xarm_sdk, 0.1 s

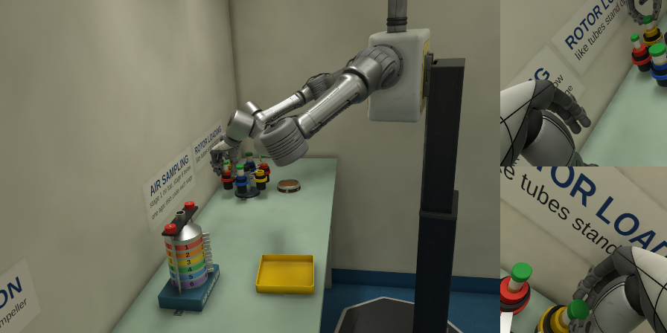R 780 -76 987, 1 1 -100, 97 22 1, 20, tips 15 31 134, 26 69 136, 6 67 135, -11 46 60. L 600 278 1051, 0 -1 -100, -96 28 0, 49, tips 13 -18 134, 25 -83 135, 7 -84 136, -11 -43 71. Base. Camera -153 1537 1589, 43 -84 -33, -90 -44 -8
right.set_servo_cartesian([780.3, -76.2, 987.4, 179.6, -0.3, 102.9])
right.set_gripper_position(167)
right.move_thumb(15.5, 31.4, 133.6)
right.move_index(25.8, 68.8, 135.6)
right.move_middle(6.5, 67.1, 135.0)
right.move_ring(-11.0, 46.3, 60.1)
left.set_servo_cartesian([599.9, 277.9, 1051.4, -179.8, -0.3, -106.1])
left.set_gripper_position(404)
left.move_thumb(13.2, -18.1, 134.4)
left.move_index(25.2, -83.4, 135.5)
left.move_middle(6.7, -83.9, 135.6)
left.move_ring(-10.6, -43.3, 71.1)
base.move(0.0, 0.0, 0.0)

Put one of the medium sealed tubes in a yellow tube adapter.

right.set_servo_cartesian([780.1, -77.9, 974.8, 179.3, -0.4, 102.8])
right.set_gripper_position(43)
right.move_thumb(13.5, 48.4, 128.6)
right.move_index(24.5, 58.5, 133.0)
right.move_middle(6.2, 60.7, 132.3)
right.move_ring(-10.9, 46.0, 60.2)
left.set_servo_cartesian([599.8, 277.8, 1051.5, -179.8, -0.2, -106.1])
left.set_gripper_position(402)
left.move_thumb(13.4, -18.2, 134.4)
left.move_index(25.2, -83.6, 135.5)
left.move_middle(6.6, -83.9, 135.6)
left.move_ring(-10.6, -43.0, 71.1)
